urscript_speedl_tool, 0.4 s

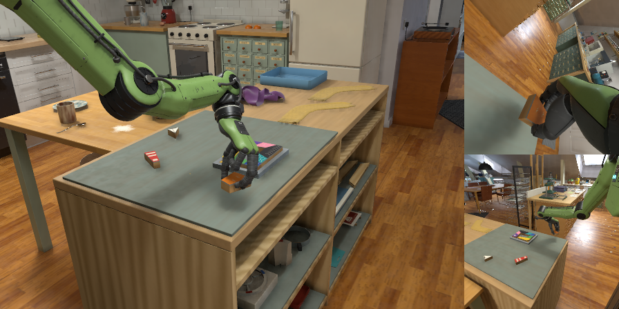R -12 430 833, -33 91 -25, 71 7 -70, 35, tips 15 21 124, 24 73 125, 7 70 125, -10 43 56. Base. Camera 516, -1 40 92, 100 3 0

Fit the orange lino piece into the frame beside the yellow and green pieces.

speedl(in_tool([0.091, -0.077, -0.116, -0.09, -0.05, -1.04]), a=5)
rq_move(202)
set_thumb([0.000, 0.002, -0.002])
set_index([0.000, 0.000, 0.000])
set_middle([0.000, 0.000, 0.000])
set_ring([0.000, 0.000, 0.000])
set_base([0.000, 0.000, 0.000])
